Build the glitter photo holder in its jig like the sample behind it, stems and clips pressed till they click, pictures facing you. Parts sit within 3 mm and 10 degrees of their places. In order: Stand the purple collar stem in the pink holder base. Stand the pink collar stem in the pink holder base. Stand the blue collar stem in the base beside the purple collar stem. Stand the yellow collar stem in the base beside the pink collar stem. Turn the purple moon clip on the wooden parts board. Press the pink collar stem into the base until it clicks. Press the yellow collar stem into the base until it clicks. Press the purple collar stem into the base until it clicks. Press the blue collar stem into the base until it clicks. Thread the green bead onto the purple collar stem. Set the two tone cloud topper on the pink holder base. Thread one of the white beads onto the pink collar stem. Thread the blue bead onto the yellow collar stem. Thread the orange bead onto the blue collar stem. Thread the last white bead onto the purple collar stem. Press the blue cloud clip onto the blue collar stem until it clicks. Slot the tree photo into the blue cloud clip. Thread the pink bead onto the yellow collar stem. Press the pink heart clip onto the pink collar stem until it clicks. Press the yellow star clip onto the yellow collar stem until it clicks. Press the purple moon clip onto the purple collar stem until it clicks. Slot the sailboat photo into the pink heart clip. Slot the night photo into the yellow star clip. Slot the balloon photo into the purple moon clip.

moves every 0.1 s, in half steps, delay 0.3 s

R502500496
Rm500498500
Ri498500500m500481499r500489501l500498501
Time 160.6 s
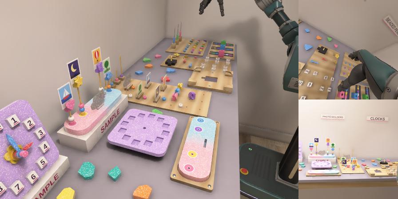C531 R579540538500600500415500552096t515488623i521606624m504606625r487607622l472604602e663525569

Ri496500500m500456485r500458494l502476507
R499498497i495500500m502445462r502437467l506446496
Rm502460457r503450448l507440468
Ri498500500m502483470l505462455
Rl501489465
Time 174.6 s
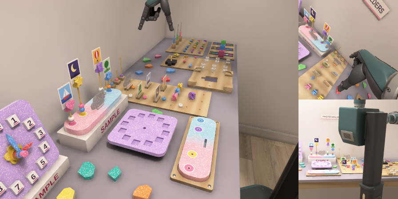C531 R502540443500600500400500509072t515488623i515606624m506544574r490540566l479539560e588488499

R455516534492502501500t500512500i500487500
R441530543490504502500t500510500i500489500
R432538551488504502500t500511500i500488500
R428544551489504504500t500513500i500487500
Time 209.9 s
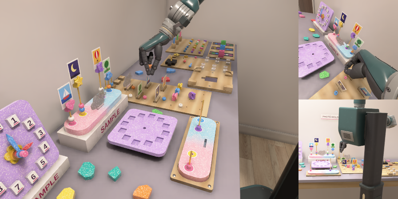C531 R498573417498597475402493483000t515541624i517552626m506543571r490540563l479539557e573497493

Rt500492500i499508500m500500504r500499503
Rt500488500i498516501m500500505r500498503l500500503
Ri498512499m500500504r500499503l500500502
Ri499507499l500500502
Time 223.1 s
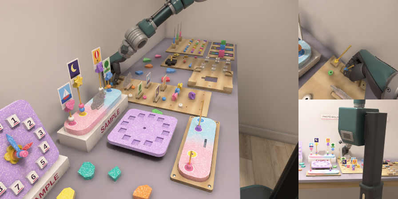C531 R455599448496600493401497516002t515534624i516558625m507544572r490540564l479539558e548504470

R504496497m500500497r500500497l500500498
R504490497
R504482497m500500497r500501498l500501498
R504470497
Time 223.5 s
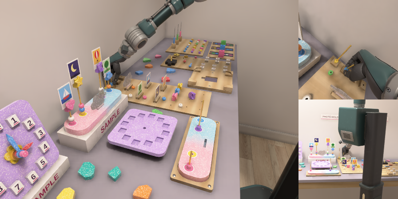C531 R455599448496600493401497516002t515535624i517558625m507544568r490540561l479540554e548504470

R508458497
R520444486m500501498r499501499l500501499
R538438473
R559446457
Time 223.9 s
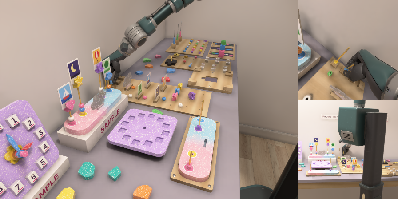C531 R455596448495600493401497516002t515535624i517558625m507544564r490540558l479540552e548503471

R577460444t502509497r500501499
R586472436500500502500e530486529
R588480436
R588488434
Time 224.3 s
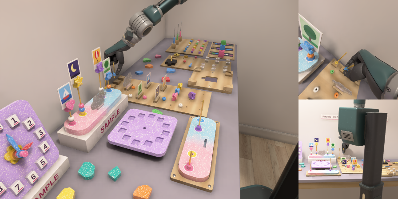C531 R462584443495600493401496517002t515535624i517558625m507545563r490541557l478541551e554497478

R588492434r500501499
R590496433
R590496433500500500500
R590498433e495508495
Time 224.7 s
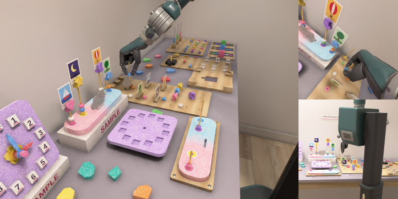C531 R480580430494600493402495517002t516535624i517558625m507545563r490542556l478541551e560495484

R590502433e485508486
R590504433
R590506435
R590508435500500500500
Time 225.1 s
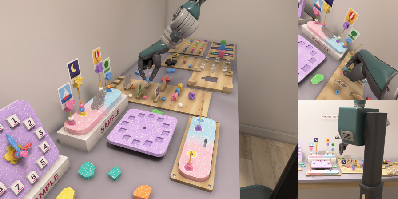C531 R496579418494600493402495517002t516535624i517558625m507545563r490543556l478541551e560497484

R588508434
R588510434e463536452
R585510438e462536446
R572510447500498502500
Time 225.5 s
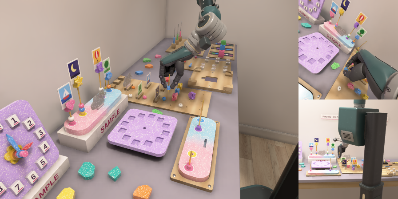C531 R517580403494600493402495517002t516535624i517558625m507545563r490543556l478541551e556502479

R557510457
R545510470
R534510476
R524508484
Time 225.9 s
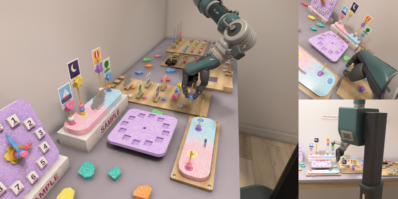C531 R534582390493599493402494516002t516535624i517558625m507545563r490543556l478541551e548510468

R514508489
R509504494
hold
hold
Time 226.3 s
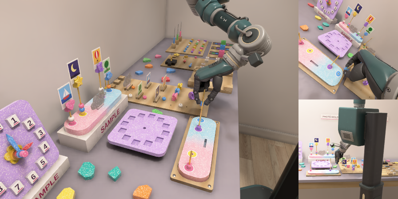C531 R541584385493599493402494516002t516535624i517558625m507545563r490543556l478541551e546516461

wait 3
R500500498
R500502498
hold
hold
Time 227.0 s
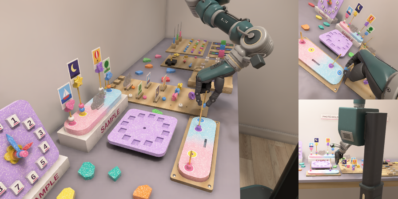C531 R542585385493599493401494516002t516535624i517558625m507545563r490543556l478541551e545517460

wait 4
R502512498500500498500
R502526498499500496500e500500502
R502538500499500496500
R502540498
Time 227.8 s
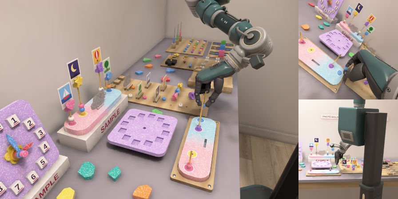C531 R542585385493599493401494516002t516535624i517558625m507545563r490543556l478541551e545517460

R504532499
R502518500
R502510500
R502506498
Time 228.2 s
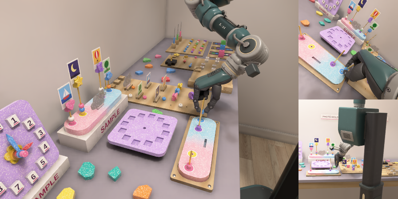C531 R542591385495600493401496516002t516535624i517558625m507545563r490543556l478541551e546519460

R502504498
R502504498
R502506500
R502506500
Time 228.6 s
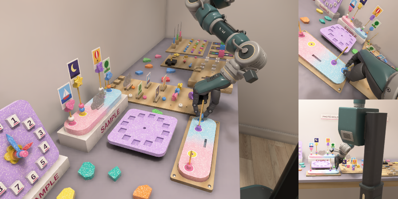C531 R542595385495600493401496516002t516535624i517558625m507545563r490543556l478541551e547521459

hold
R502500498
hold
hold
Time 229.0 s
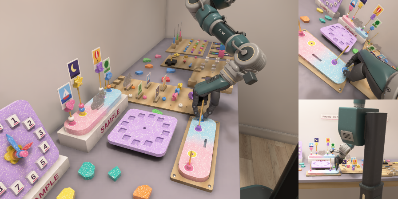C531 R542597385495600492401497516002t516535624i517558625m507545563r490543556l478541551e547521459

R504506499
R504512499
R502510500
hold
hold
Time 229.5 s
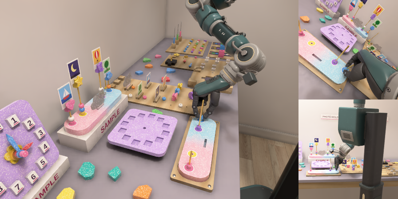C531 R542597385495600492401496516002t516535624i517558625m507545563r490543556l478541551e547522459

R502498498t501505499i500495499
Rt499500500i500499500
R504494497t500499500i500501500
R504492499t500498500i500502500e496492501
